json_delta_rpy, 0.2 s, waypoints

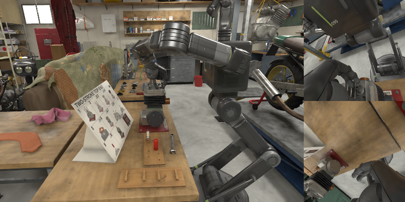R 411 -304 264, -26 97 0, 2 1 -100, 66, tips 15 6 124, 24 87 125, 6 88 126, -10 40 66, -21 39 59. L 350 64 251, 0 0 -100, 88 47 0, 24, tips 15 -27 124, 24 -66 125, 6 -66 125, -10 -40 66, -21 -39 59. Base. Camera 364 1035 499, 3 -94 -33, -100 -3 -2

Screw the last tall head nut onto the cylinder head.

{"right": {"position": {"x": 0.1, "y": -0.5, "z": -0.3}, "thumb": {"thumb_x": -0.7, "thumb_y": -0.5, "thumb_z": 0.2}, "middle": {"middle_x": 0.0, "middle_y": 0.3, "middle_z": 0.0}, "ring": {"ring_x": -0.1, "ring_y": -0.3, "ring_z": -0.8}, "little": {"little_x": 0.2, "little_y": 0.0, "little_z": 0.0}}, "left": {"position": {"x": 1.9, "y": -0.2, "z": -0.9}, "rotation": {"roll": -1.4, "pitch": 2.1, "yaw": 18.5}, "grip": 0.16, "thumb": {"thumb_x": 0.0, "thumb_y": -8.0, "thumb_z": -2.0}, "index": {"index_x": -1.0, "index_y": 5.0, "index_z": -1.0}, "middle": {"middle_x": 0.0, "middle_y": 4.0, "middle_z": -1.0}, "ring": {"ring_x": 0.0, "ring_y": -1.0, "ring_z": -2.0}, "little": {"little_x": 0.0, "little_y": 0.0, "little_z": -1.0}}}
